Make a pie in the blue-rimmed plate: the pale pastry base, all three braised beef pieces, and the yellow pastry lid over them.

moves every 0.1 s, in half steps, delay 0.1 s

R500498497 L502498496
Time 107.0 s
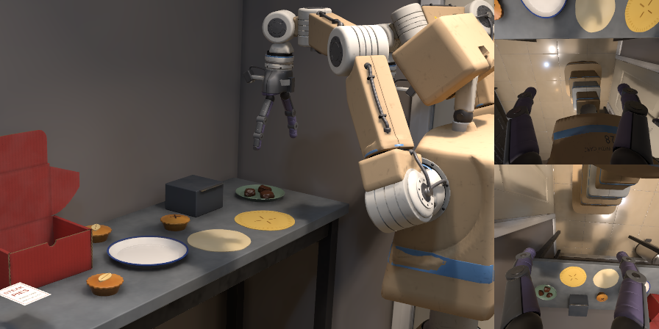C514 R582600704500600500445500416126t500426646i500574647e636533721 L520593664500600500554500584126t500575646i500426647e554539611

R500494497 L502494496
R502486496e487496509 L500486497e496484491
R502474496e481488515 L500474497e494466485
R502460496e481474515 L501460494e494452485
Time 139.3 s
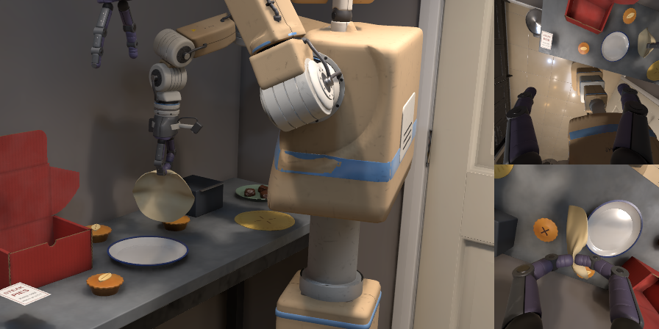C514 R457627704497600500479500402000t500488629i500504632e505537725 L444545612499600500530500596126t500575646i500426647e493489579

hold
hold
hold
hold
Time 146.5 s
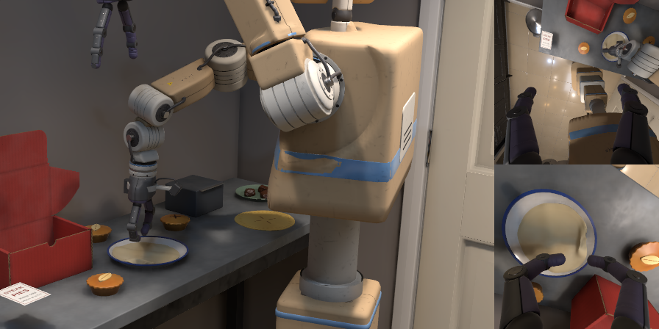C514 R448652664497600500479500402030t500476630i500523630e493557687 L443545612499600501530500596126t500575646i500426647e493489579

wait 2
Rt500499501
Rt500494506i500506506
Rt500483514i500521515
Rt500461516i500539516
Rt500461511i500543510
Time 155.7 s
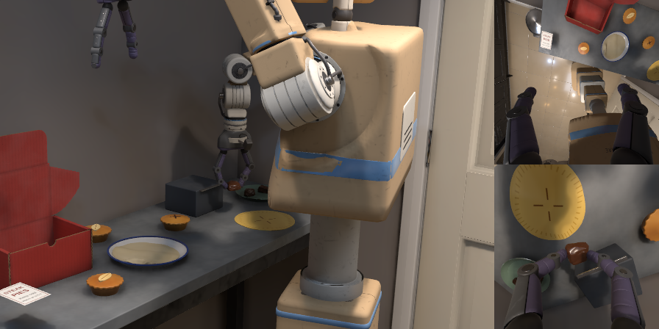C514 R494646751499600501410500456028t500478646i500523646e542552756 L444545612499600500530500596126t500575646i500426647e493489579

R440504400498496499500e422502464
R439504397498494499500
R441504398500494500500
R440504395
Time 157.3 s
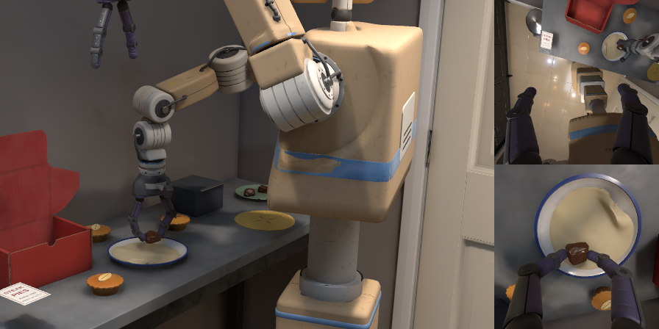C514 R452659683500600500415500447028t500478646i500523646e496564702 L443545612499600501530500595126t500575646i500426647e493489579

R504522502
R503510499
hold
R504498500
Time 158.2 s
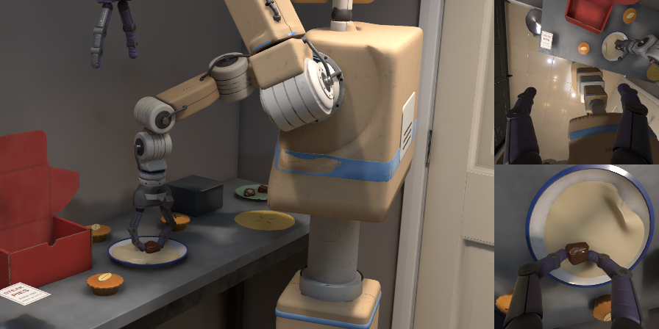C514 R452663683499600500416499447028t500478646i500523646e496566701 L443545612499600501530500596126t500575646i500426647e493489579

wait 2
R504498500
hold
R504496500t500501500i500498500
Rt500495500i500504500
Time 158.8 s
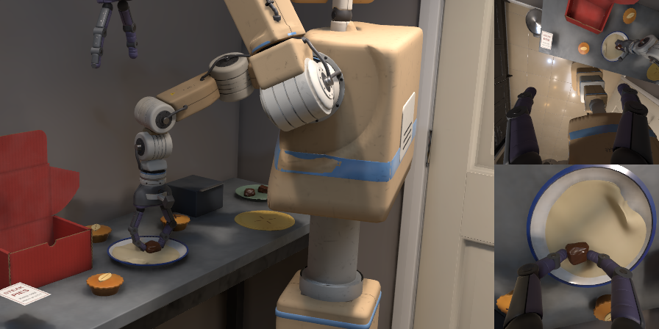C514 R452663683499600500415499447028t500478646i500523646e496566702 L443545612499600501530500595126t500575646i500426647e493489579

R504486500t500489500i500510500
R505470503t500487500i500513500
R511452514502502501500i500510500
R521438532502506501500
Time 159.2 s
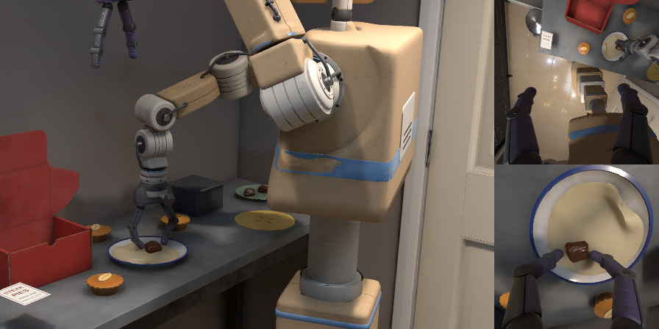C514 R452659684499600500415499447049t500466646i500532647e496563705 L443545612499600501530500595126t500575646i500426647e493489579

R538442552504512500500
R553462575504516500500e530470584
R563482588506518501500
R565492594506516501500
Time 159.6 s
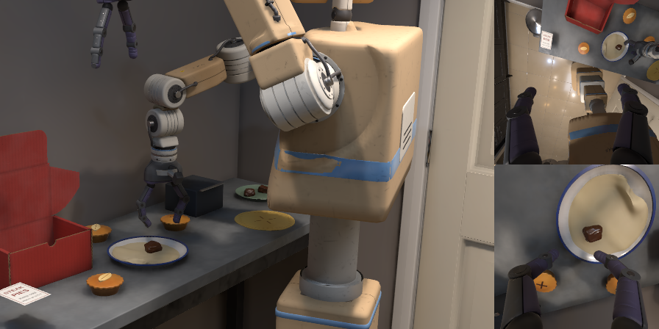C514 R460650696498600503411500454055t500464646i500536646e503557723 L443545612499600501530500595126t500575646i500426647e493489579

R566496592504516500500
R567496593504516500500
R567494593507516499500
R566492590507516499500
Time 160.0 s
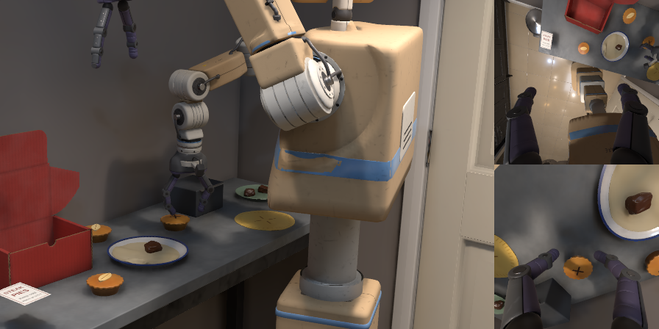C514 R473649716498600507406501465055t500464646i500536646e515556739 L444545612499600500530500596126t500575646i500426647e493489579

R566492590506516501500e566488557
R567492588506514501500e571486552
R567488588506514501500
R570486587504514500500
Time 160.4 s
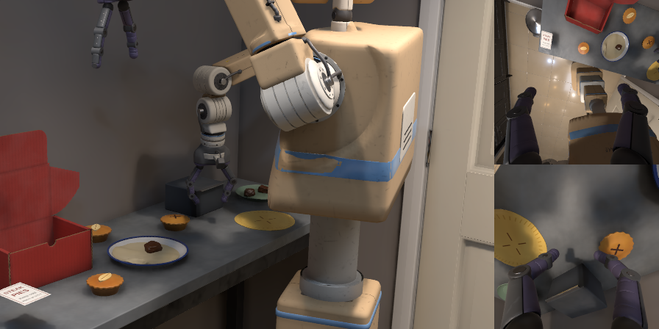C514 R487648735498599512403501475055t500464646i500536646e531553751 L444545612499600500530500595126t500575646i500426647e493489579

R570486587504514500500
R568484586506514501500
R565486589506516501500
R558490590506516501500
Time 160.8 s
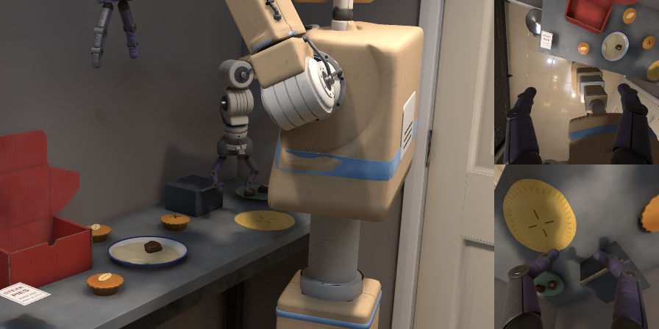C514 R501646754499599515401501485055t500464646i500536646e548552758 L444545612499600500530500595126t500575646i500426647e493489579

R553494595506516501500
R547498599506514501500
R538504599506514501500
R530508602508514502500e505500503
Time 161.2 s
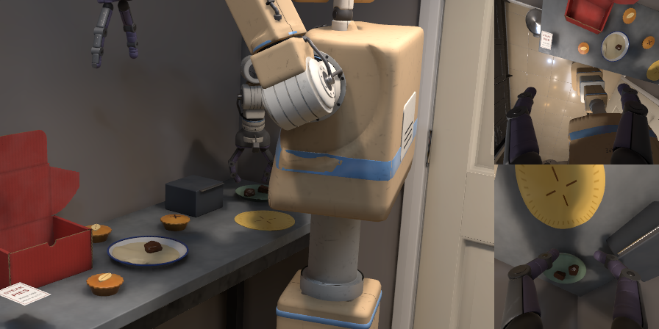C514 R511646774500598518400501496055t500464646i500536646e559553760 L444545612499600500530500596126t500575646i500426647e493489579

R525508599508514502500
R520508595508514502500
R518510585506512501500
R515512573506512501500
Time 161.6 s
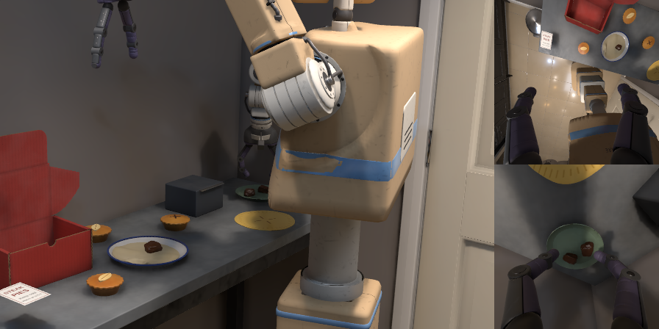C514 R516648795502598522400501506055t500464646i500536646e557553759 L444545612499600500530500596126t500575646i500426647e493489579

R514512559505510503500
R515514544504508502500
R513514530
R508510517503502499500
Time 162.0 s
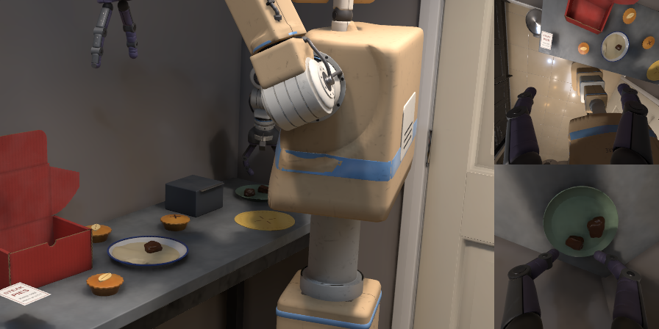C514 R519652807503597524401500513055t500464646i500536646e552557758 L444545612499600500530500595126t500575646i500426647e493489579

R506506507
R504502500502502501500
R503498497
hold
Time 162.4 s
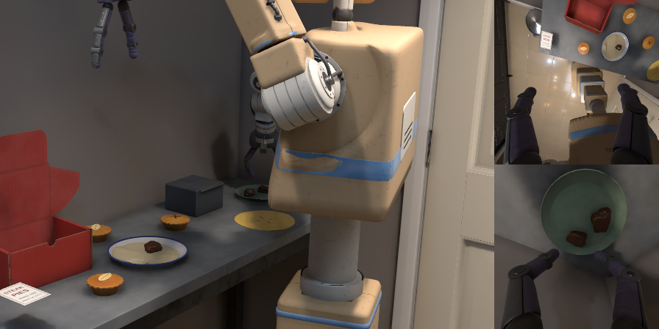C514 R520654809503597525401500514055t500464646i500536646e552558758 L444545612499600500530500595126t500575646i500426647e493489579

hold
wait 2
R501494494
R499494493
hold
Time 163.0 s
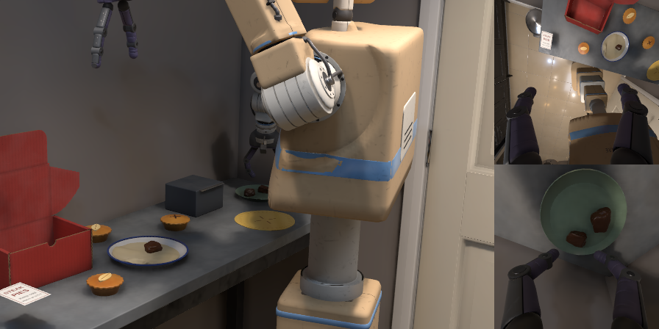C514 R520653809503597525401500514055t500464646i500536646e552558758 L444545612499600500530500596126t500575646i500426647e493489579

hold
hold
R503510497i500499500
R503524497
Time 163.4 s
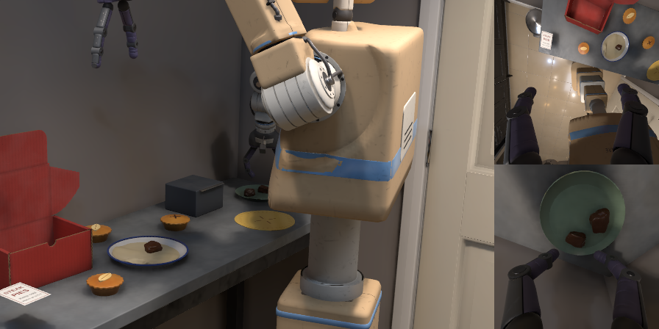C514 R520654809503597525401500514055t500464646i500536646e551558758 L444545612499600500530500595126t500575646i500426647e493489579

R502534496
R500534496t500501500
R502526496
R502514496
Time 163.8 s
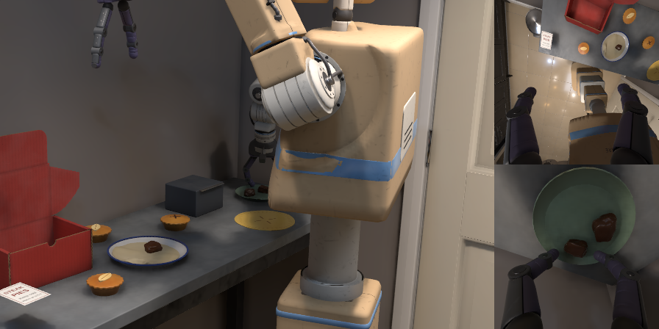C514 R520662809503597525401500514054t500464646i500535646e548563757 L444545612499600500530500595126t500575646i500426647e493489579

R503506497
hold
R502496496
Rt500499500
Rt500506500i500494500
Rt500512500i500488500
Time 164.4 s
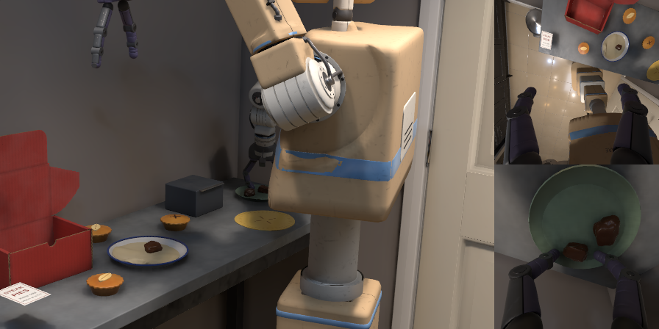C514 R520663809503597525401500514053t500465646i500535646e547564756 L444545612499600500530500596126t500575646i500426647e493489579

R502498496t500512500i500488500
Rt500510500i500489500
Rt500503499i500496499
Rt500503499i500496499
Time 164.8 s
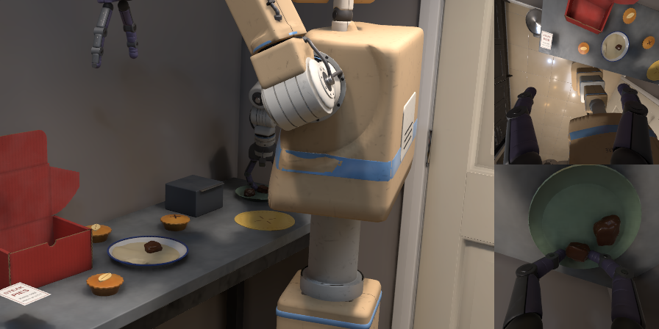C514 R520663809503597525401500514031t500476646i500524647e547564756 L444545612499600500530500595126t500575646i500426647e493489579

R502494496t500503499i500496499
R503478495
R503460495
R501450489
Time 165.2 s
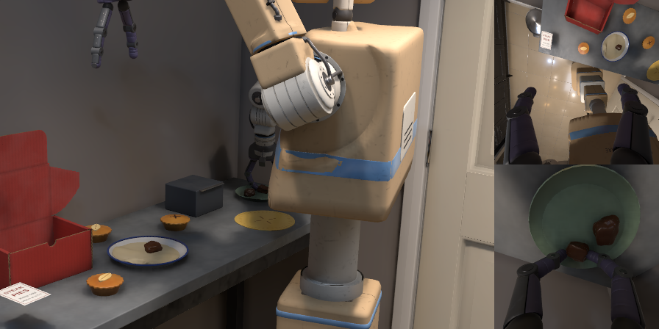C514 R519661809503597525401500514028t500478646i500523646e549562757 L444545612499600500530500595126t500575646i500426647e493489579

R498448486
R496460485
R496476485
R496488489
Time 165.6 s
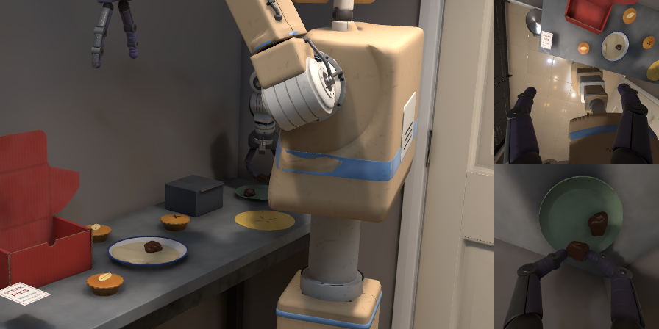C514 R519653807503597525401499514028t500478646i500522646e553557758 L444545612499600500530500596126t500575646i500426647e493489579

hold
R502496496
hold
hold
hold
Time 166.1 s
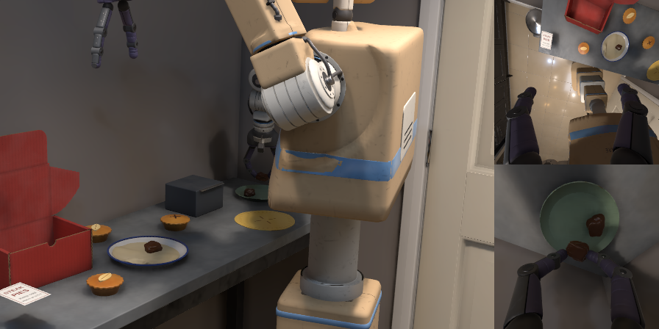C514 R518652806503597525401500514028t500478646i500522646e553557758 L444545612499600500530500595126t500575646i500426647e493489579

R494490480500494500500
R486486463500488500500e505484503
R478482443500482500500
R475478429499478497500
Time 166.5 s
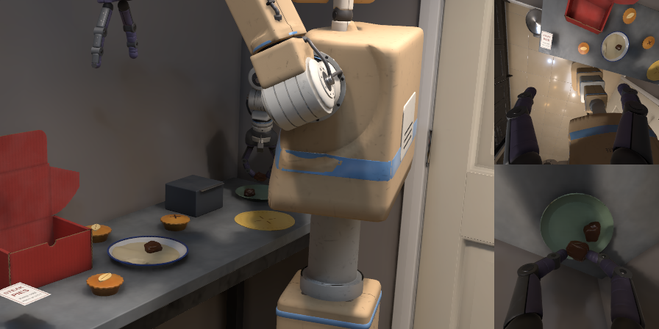C514 R515651800501597525400500506028t500478646i500522646e555554759 L444545612499600500530500595126t500575646i500426647e493489579

R475476411497472497500
R475474401496466498500
R472472393496464498500
R474472389497464497500
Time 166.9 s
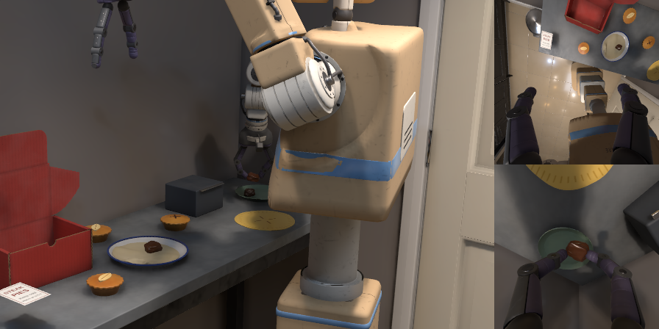C514 R510646781497597524401501484028t500478646i500522646e558552760 L444545612499600500530500596126t500575646i500426647e493489579

R470476389497464497500
R464480391495462497500e462488496
R459484393495462497500
R456488394495464496500
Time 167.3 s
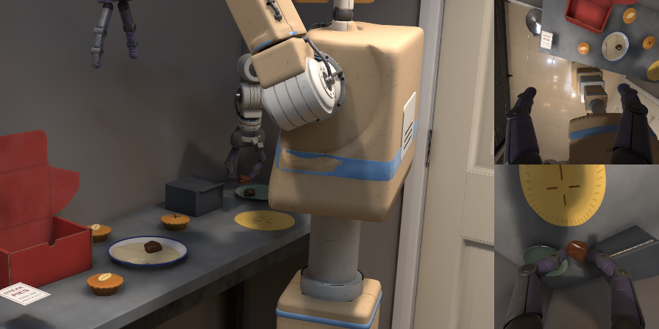C514 R502642759493598521409502459028t500478646i500522646e552550759 L444545612499600500530500595126t500575646i500426647e493489579

R450496393497464497500
R448502399497462497500
R443508403496462498500
R438510405496462498500e416502462
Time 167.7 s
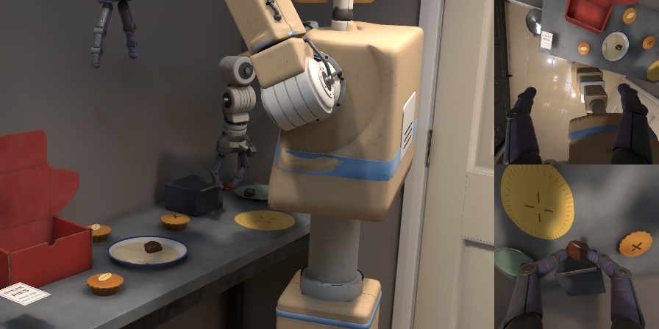C514 R491643738491598517423504436028t500478646i500522646e536551754 L444545612499600500530500595126t500575646i500426647e493489579

R434514410496464498500
R431516411496464498500
R432518409496462498500
R434514410496462498500
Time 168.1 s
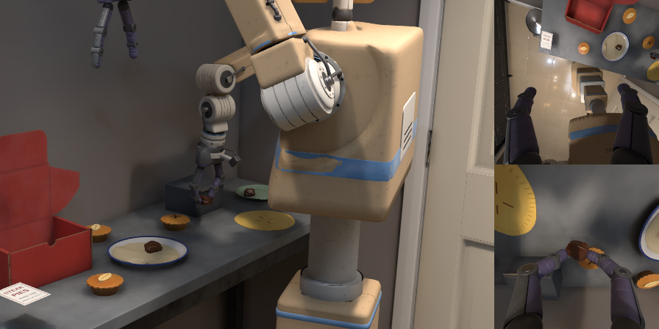C514 R477647720489599512443503418028t500478646i500522646e519553743 L444545612499600500530500595126t500575646i500426647e493489579

R435512411496464498500
R435510411498466499500
R436506409498466499500
R435502406498466499500e443504414
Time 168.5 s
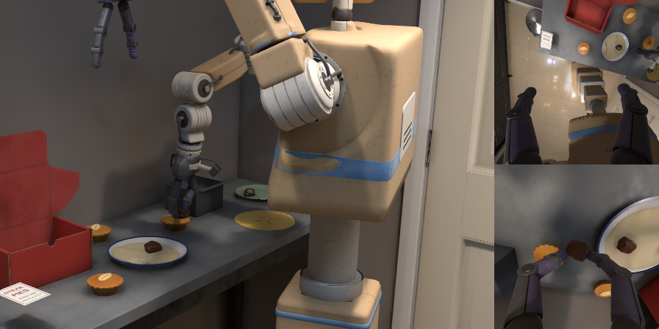C514 R463650702488599507465503406028t500478646i500522646e506556729 L444545612499600500530500595126t500575646i500426647e493489579

R438500405496466498500e446498407
R440498406498466499500
R443496412498466499500
R453504421498466499500
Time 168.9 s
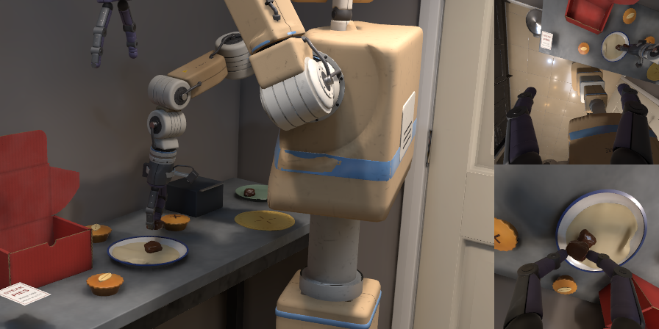C514 R450650683489599503488501401028t500478646i500522646e497556709 L443545612499600500530500595126t500575646i500426647e493489579

R465520442497470501500
R478536461497474501500
R490544482498482499500
R498540495498488499500
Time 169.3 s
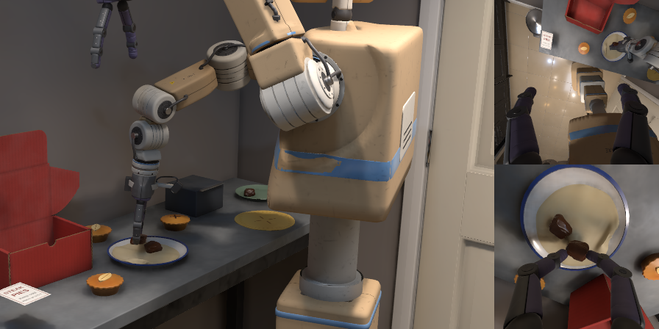C514 R444657674490599499507500400028t500478646i500522646e494561696 L443545612499600501530500595126t500575646i500426647e493489579

R502530501
R504520502
R504508502
R504502500501500503500
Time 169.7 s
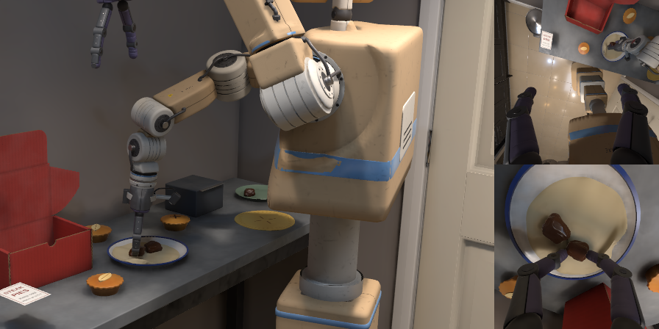C514 R444662674490599498509499400028t500478646i500522646e495565694 L443545612499600501530500595126t500575646i500426647e493489579

hold
hold
R504494502
R504492502t500498500i500502500
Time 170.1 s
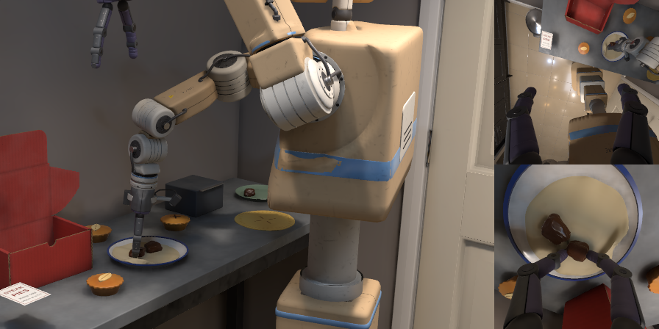C514 R444662674489599499510500400028t500478646i500522646e495565695 L443545612499600501530500596126t500575646i500426647e493489579

R505478503t500490500i500509500
R508462506t500486500i500514500
R518444524500504500500t500487500i500512500
R532436546499506502500t500493500i500508500
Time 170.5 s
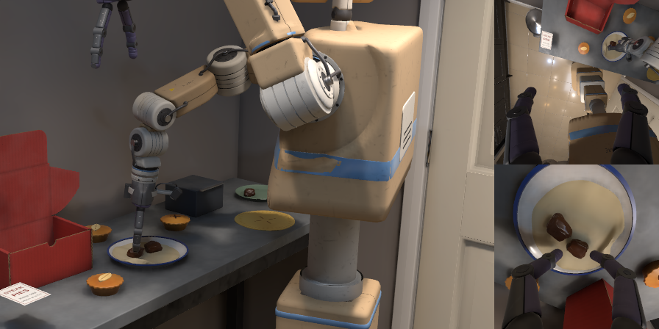C514 R445656676489599499509500400051t500465646i500533647e495560701 L443545612499600501530500595126t500575646i500426647e493489579

R548452568501508503500
R560476585501510503500e536474603
R567492593501510503500
R568498591499508502500
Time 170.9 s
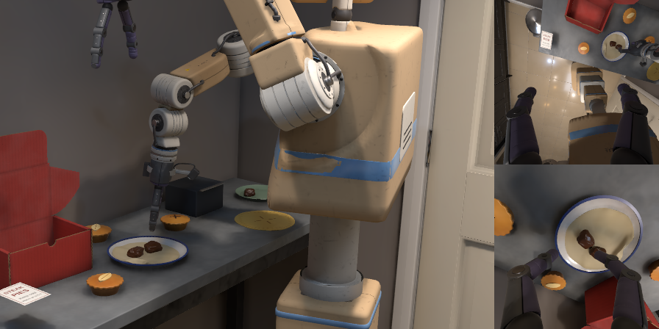C514 R456650693486599500502500400057t500463646i500537647e502554723 L444545612499600501530500595126t500575646i500426647e493489579

R566498590501508503500
R566498590501508503500
R566498590501508503500
R565498589501510503500e575494567
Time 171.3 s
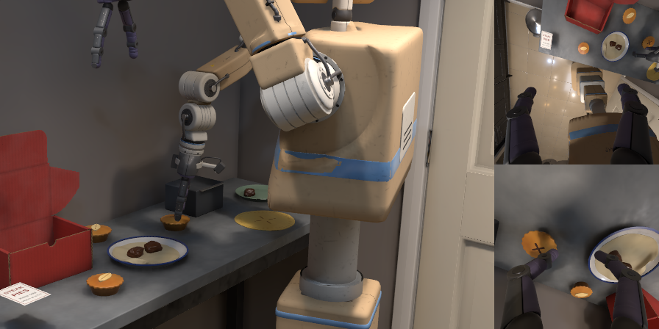C514 R469650712483599501497500400057t500463646i500537647e517553741 L444545612499600501530500596126t500575646i500426647e493489579

R566498590501510503500e581490564
R565496589500508504500e588492558
R565498589500508504500e591496551
R566498590501508503500
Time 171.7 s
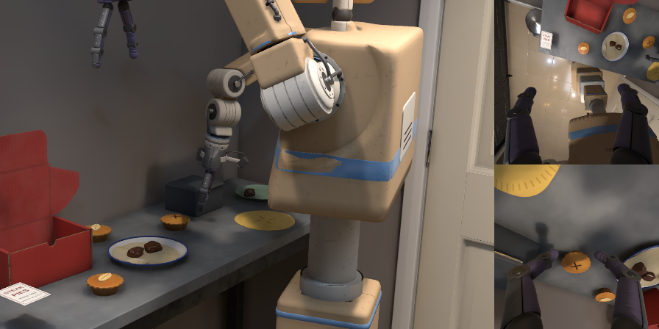C514 R483650731480598502490500400057t500463646i500537647e535551753 L444545612499600500530500596126t500575646i500426647e493489579

R562496590501508503500
R559496591501508503500
R556496594501508503500
R551498596501508503500
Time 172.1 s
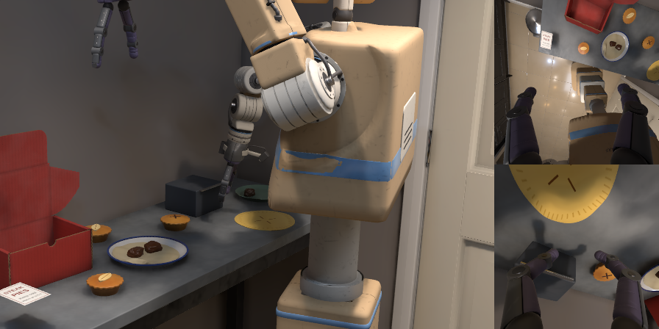C514 R495650751479598503484500401057t500463646i500537647e555552759 L444545612499600500530500596126t500575646i500426647e493489579

R543496599501510503500
R538496603503510503500
R531496605502508505500
R526498602502508505500
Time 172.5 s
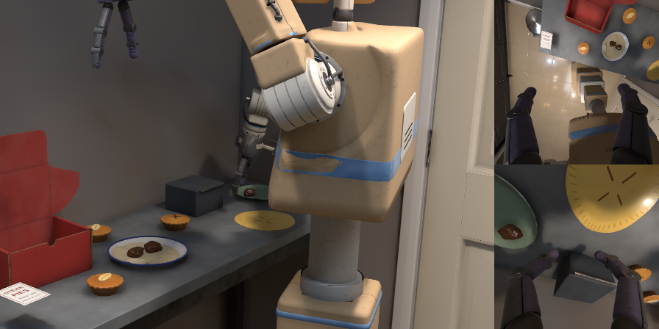C514 R502650772476597505478500402057t500463646i500537647e565552760 L444545612499600500530500596126t500575646i500426647e493489579

R521496598501508503500e494500499
R519496592501508503500e480498500
R517498578503508503500
R516502567503508503500
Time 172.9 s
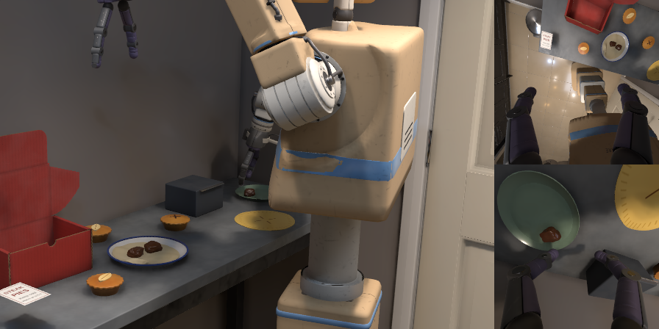C514 R506650791474596506473499404057t500463646i500537647e564552760 L443545612499600500530500595126t500575646i500426647e492489579

R514508551
R514510537502504501500
R510510522
R507506510
